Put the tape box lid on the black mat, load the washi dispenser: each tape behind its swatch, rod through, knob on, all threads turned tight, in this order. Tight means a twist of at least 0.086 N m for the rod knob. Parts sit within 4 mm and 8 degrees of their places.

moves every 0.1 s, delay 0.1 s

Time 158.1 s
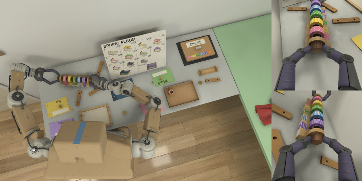C578 R424805334418543536506443582022t500481645i500520646e531783286 L364805339579561497493504400022t500520646i500481646e339745287

Lt500481492i500527488
R501498499
hold
R501498500492500500500 L501498497505499500500
R501498501478500501500 L502499496513499500500e478502485
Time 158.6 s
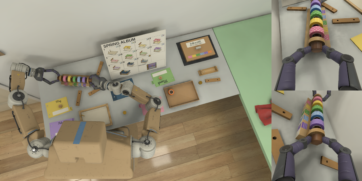C578 R423806334417543536506443582022t500481645i500519646e531784286 L364805339579561497493504400021t500519645i500481646e339745287

R501497501469500501500 L502500495519500499500e462510472
R501498501466500501500 L502499495521501499500e458518464
R501498501464500502500 L501497496522501500500
R501499501464500502500 L501498497522500500500
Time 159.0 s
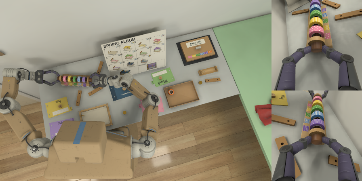C578 R423806335416552517507480598021t500481645i500519646e525777290 L364806339580559512494528404021t500519645i500481646e324749276

R502498501472500501500 L501497497518499499500
R502498499487500500500
L502497499502500499500
R502499499500500500500
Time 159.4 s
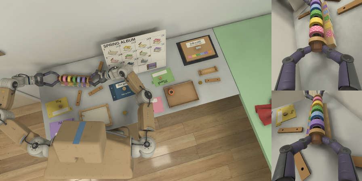C578 R423805335415552496507519598022t500481645i500519646e515768294 L364805339580554526494550413021t500519645i500481646e314756263

L502498498
hold
hold
hold
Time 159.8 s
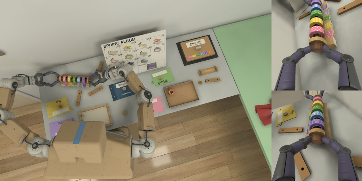C578 R423805335415552495506519598021t500481645i500519646e515768294 L364805339580554526495550414021t500519645i500481646e314756263

hold
R502498498
hold
R502499498
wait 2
Rt500510497i500486495 Lt500491497i500514495
R502498498501500500500t500499500i500499500 Lt500501500i500501500
R502498498505500500500t500498500i500502500 L501498499497500500500t500502500i500498500
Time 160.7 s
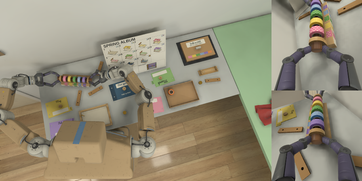C578 R424805335415552496507519598022t500481645i500519646e515768294 L364805339581553526495550413021t500519645i500481646e314756263

R501499497512500499500t500497500i500503500 L501498499493500500500t500503500i500496500
R501499497524500499500 L502499499485501501500
R501499496535500499500t500502500i500496499 L503499499478501501500t500497499i500504499
R502499496537500499500t500511497i500484495e526522489 L503497501477500501500t500489497i500516495e546475548
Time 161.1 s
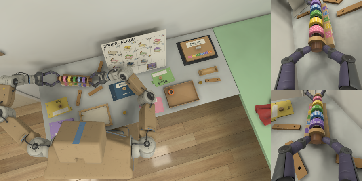C578 R424806335416553506507499600028t500477646i500522646e521773292 L364806338581556518494539408028t500523646i500478646e319753270

R501498495536500499500t500518494i500474490 L502496502479499502500t500483494i500526490
R500498495525500499500t500519492i500473488 L500495500486500503500t500482493i500527488
Rt500519492i500473488 Lt500481493i500526489
Rt500516494i500478491 L500498498499500500500t500481492
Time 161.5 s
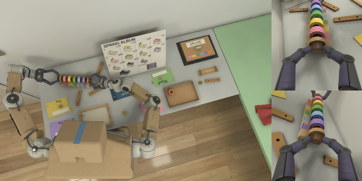C578 R424805334417547531506452588022t500480646i500518646e530782287 L364805339579561501493511401021t500520645i500482645e335745285

R501499499500500501500t500509497i500486496
Rt500508497i500488496
hold
R502498500491500500500 L502499497505500500500
